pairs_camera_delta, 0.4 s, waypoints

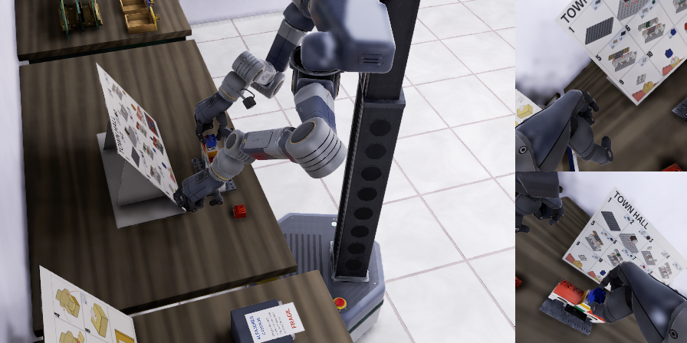R -132 -95 1687, -2 72 69, -95 20 -23, 15, tips 16 26 124, 16 67 125, 7 45 63, -10 42 56, -22 41 51. L -152 91 1557, -1 72 69, 99 -8 11, 34, tips 15 -13 110, 15 -81 111, 6 -43 74, -10 -40 66, -21 -39 60. Base. Camera 1243, 1 -72 -69

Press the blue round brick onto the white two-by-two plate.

R: position x=+1 y=+2 z=+4 rotation rx=-0.3 ry=+0.0 rz=+0.8 grip=-15 thumb thumb_x=+1 thumb_y=+17 thumb_z=-5 index index_x=+2 index_y=-17 index_z=-5 middle middle_x=+0 middle_y=+0 middle_z=+0 ring ring_x=+0 ring_y=+0 ring_z=+0 little little_x=+1 little_y=-1 little_z=+1 | L: position x=+0 y=+0 z=+0 grip=+1 thumb thumb_x=+0 thumb_y=+0 thumb_z=+0 index index_x=+0 index_y=+0 index_z=+0 middle middle_x=+0 middle_y=+0 middle_z=+0 ring ring_x=+0 ring_y=+0 ring_z=-1 little little_x=+0 little_y=+0 little_z=+0 | base forward=+0 left=+0 turn_left=+0.0
